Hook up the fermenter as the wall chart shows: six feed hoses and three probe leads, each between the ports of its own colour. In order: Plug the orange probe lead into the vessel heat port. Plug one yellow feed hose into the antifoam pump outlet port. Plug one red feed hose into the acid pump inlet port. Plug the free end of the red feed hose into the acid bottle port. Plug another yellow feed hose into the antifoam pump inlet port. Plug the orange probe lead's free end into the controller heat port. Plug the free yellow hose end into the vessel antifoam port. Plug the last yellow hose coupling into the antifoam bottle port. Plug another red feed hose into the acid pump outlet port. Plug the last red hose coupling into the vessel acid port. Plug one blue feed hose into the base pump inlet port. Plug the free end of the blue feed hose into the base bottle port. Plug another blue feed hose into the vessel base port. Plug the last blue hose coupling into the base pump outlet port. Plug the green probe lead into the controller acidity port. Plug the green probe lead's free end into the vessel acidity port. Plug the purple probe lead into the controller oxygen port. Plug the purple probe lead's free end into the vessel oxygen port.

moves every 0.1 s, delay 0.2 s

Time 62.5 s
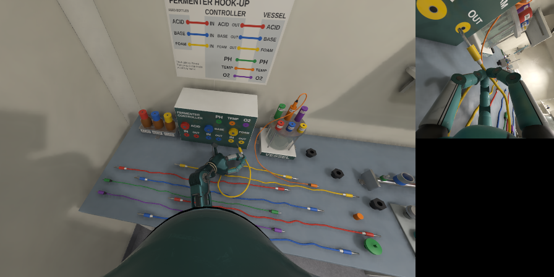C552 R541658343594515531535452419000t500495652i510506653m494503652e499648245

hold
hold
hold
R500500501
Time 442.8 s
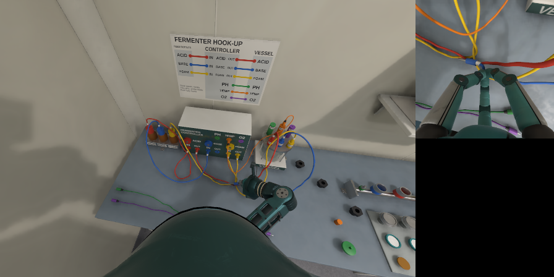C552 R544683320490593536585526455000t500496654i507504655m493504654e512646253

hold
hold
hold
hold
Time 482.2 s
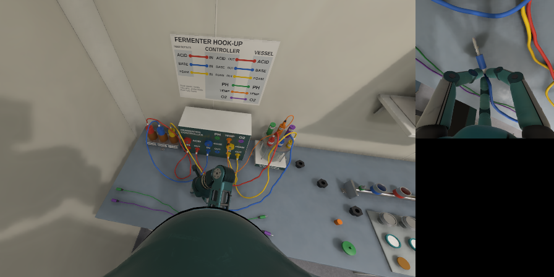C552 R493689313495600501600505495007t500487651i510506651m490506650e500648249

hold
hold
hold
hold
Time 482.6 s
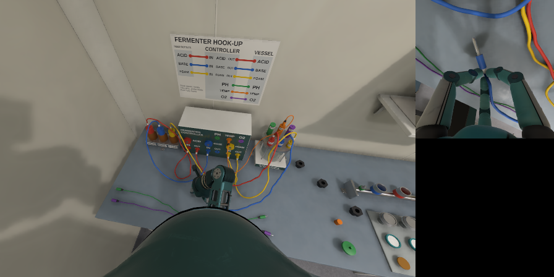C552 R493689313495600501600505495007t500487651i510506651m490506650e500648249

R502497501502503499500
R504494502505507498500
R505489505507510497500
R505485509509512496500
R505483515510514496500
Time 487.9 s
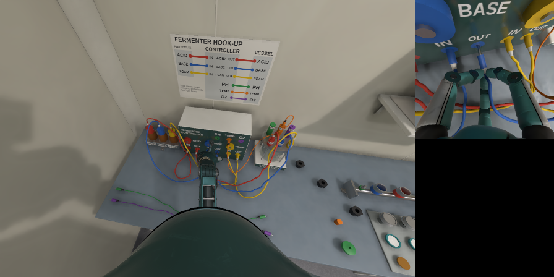C552 R510688357538581544564511424006t500489651i510506651m491505650e499647253

R501500507504498499500
R501499508504498499500
R501499510505499499500
R503499511505499499500
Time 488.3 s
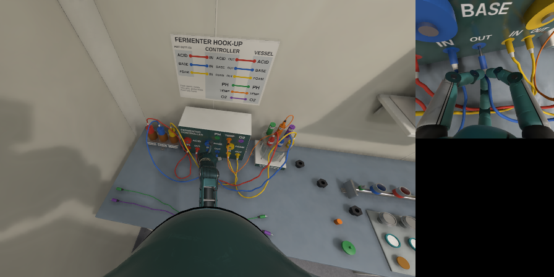C552 R510688359537579549566514427005t500491650i510506651m490506650e499647252

R504499513505499499500
R505498515504499499500
R504497516
R504498519
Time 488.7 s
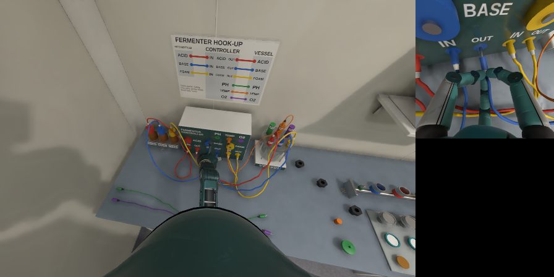C552 R510688360537577553568517428004t500493649i510506651m490506650e500648252

R505498521503500500500
R505498521t500499501i493496497m506497498
Rt500500501i492495497m507496497
Ri491495496m508495496
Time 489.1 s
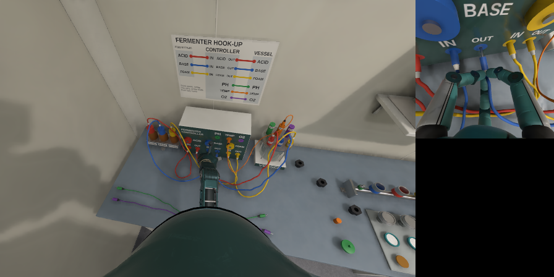C552 R510688362536577553568517429004t500493648i510506651m490506650e500648254

Rt500501500i490494495m509495495
Rt500502500i489494495m510494495
R504498518t500503499i488493494m511494494
R503499513t500504499i487492493m512493494
R502500508t500505498i486492492m513492493
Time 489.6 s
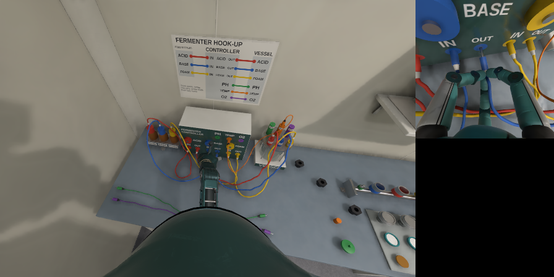C552 R510688361536577553568517428004t500493648i510506651m490506650e500648254

R501501503i485491491m514492492
R500501501t500506497i484491491m515491491
Rt500508496i483490490m516491490
Rt500509495i482490489m517490489
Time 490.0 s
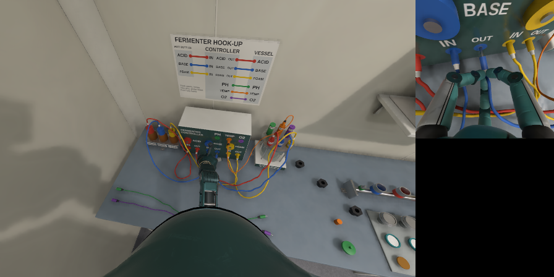C552 R509688359537575555568518429003t500493649i510506651m490506651e499648249

Ri481489487m518490488
Ri482489488m517490489
R500500502t500505497i487492492m512493493
R500498502t500506497i486492491m513492492
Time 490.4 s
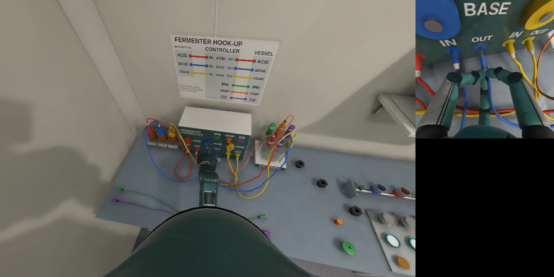C552 R509688359537575555568518429003t500493649i510506651m491505650e499648249

R500497502t500503499i489494494m510494495
R500496502t500499501i494497498m505497498
R500496504
R501498506
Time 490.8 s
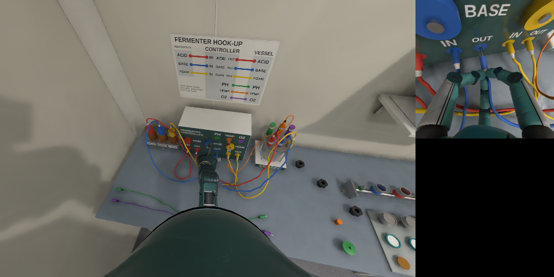C552 R509687358537575555568518429003t500493649i510506651m490506651e499648248

R502499507
R502499507
R501499507
R501499507
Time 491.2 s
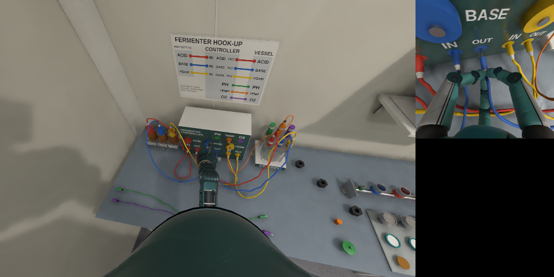C552 R509687359537576554568518429004t500493650i510505652m490506651e499648250

hold
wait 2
R502498508
R503497508
R502497509
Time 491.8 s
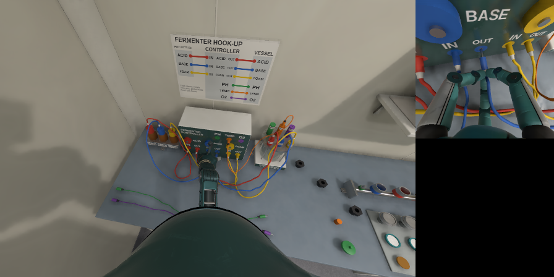C552 R509687360537576554568518429003t500493650i510505652m490506651e499648250

R501498509
R501500507
R502499507
R502500508
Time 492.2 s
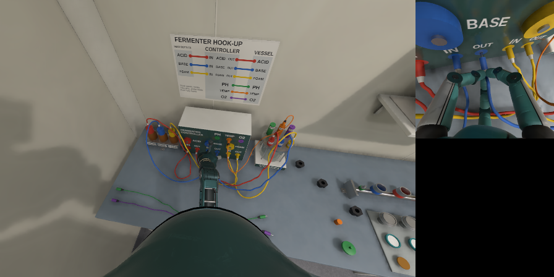C552 R509686361537576554568518429003t500493650i509505652m490506651e499647251

R501500509
R501500509
hold
hold
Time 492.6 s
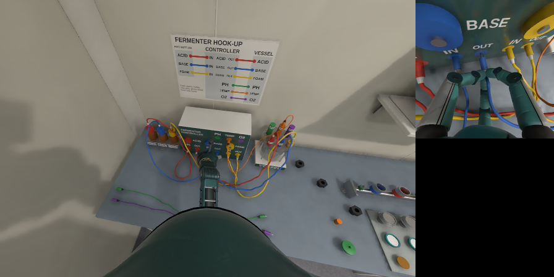C552 R510686362537576554568518429003t500493649i509505652m490506651e499647253

R501499510
R502499511
R502499512
R501499514
R502499515
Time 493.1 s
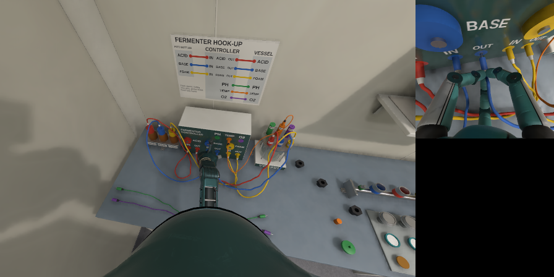C552 R510686362537576554568518429003t500493649i509505652m490506651e499647253

R503500515
R502500512
R501499510t500499501
R501499510
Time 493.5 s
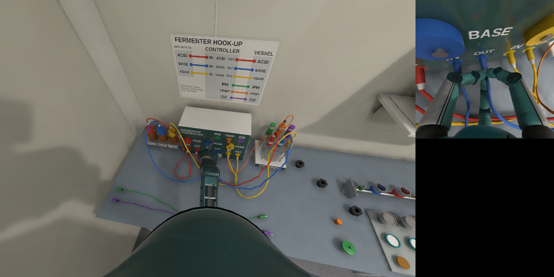C552 R510686364537576554568518429003t500493649i509505652m489506651e499647255

R501500511
R502500512
hold
hold
R502500513
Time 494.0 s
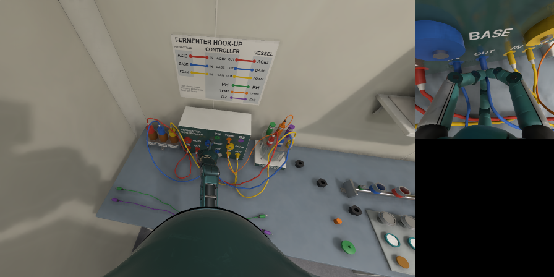C552 R510686365537576554568518429003t500494649i509505652m489506651e500647256

hold
R502500514
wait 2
R501500510
R501501506
R500501502
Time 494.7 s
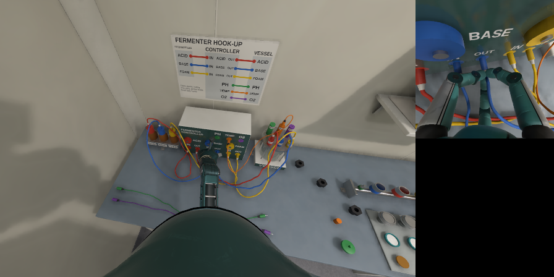C552 R510686366537576554568518428003t500494649i509505652m490506651e500647257

R499501498
hold
Ri494496497
hold
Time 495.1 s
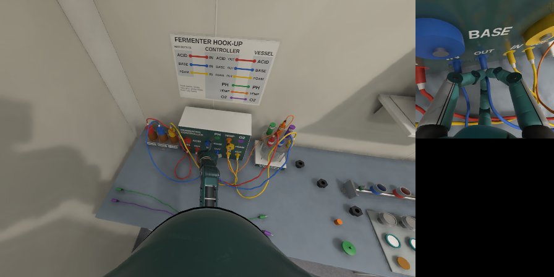C552 R510686363537575555568518429004t500493650i510506652m490506651e499647253

R500501500
hold
hold
Rt500499500i495497497m505497498
Rt500493502i501501499m499501500
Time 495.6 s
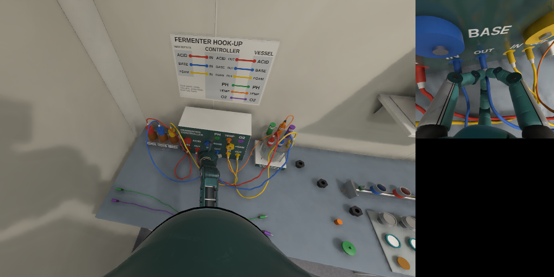C552 R510686363537575555568519429004t500493650i510505652m490506651e499647253

Rt500486502i508505500m492504501
Rt500486502i510506501m490506501
Ri510506501m491505501
Ri505503500
Ri502501500
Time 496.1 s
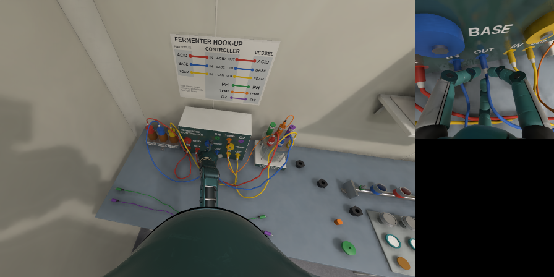C552 R510686363537575555568519429020t500480652i515509652m484509652e499647252

hold
R498497498t500498500i501501500m499501500
R494492494
R493491493
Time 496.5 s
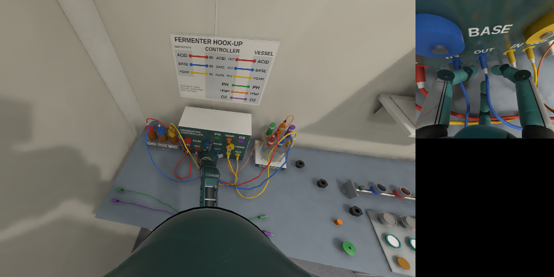C552 R510686363537575555568519429030t500477653i520512652m479512652e499647253

hold
hold
hold
hold
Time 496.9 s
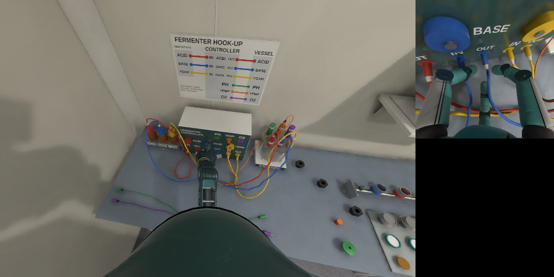C552 R508684361537575555568519429033t500475653i521512652m479512652e499647250

hold
hold
hold
hold
hold
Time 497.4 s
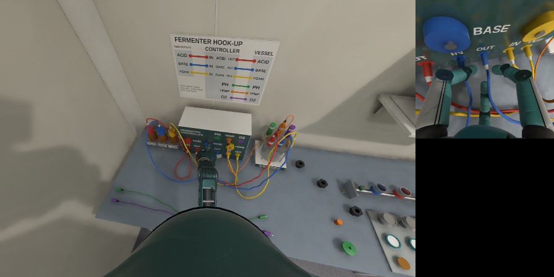C552 R508684361537575555568519429033t500475653i521512652m478512653e499647250

hold
R497492495
R494484489
R492478485
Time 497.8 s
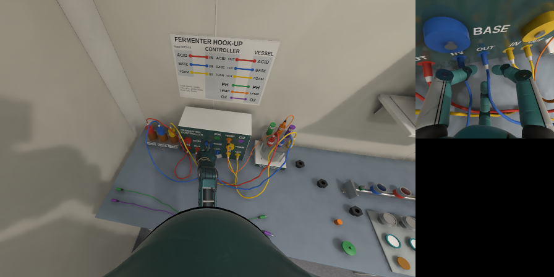C552 R508683360537575555568518429033t500475653i521512652m478512653e499647250

R490476483500499499500t500503500i498499500m503499500
R485479485500495498500t500505500i496498500m504497500
R481486488500491497500t500505500
R476492490500486496500t500504500i496498500m504498500
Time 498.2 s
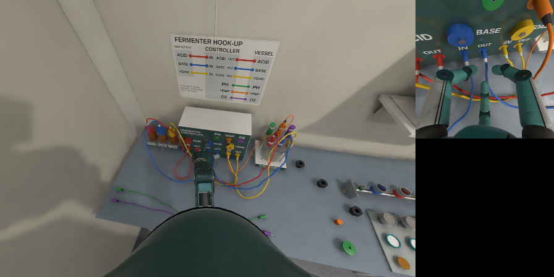C552 R503674354536575556569518430031t500476653i521512652m480512653e499648246

R473497492500483496500t500506498i494496497m507496497
R472500493500482495500t500501500i499499500m501499500
R472501492500482495500
R472501492501482495500
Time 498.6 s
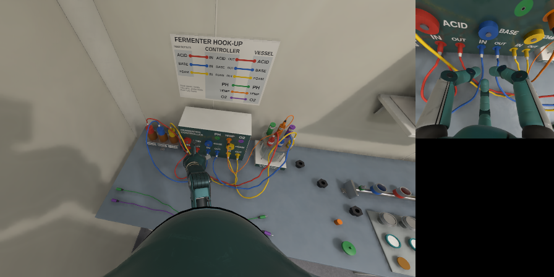C552 R492670350528572563584513447017t500483652i515509651m486508651e499648241

R472501492501482495500
R472501492501482495500
R473500493501482495500
R473500493501482496500
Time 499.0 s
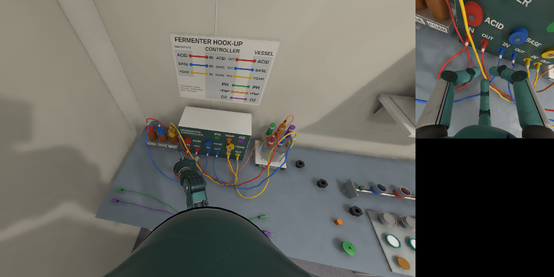C552 R479671347516570570596506472020t500482653i516509652m484509652e500648239

R472500493501482496500
R472501493501482496500
R473500493501482496500
R473500492501481496500
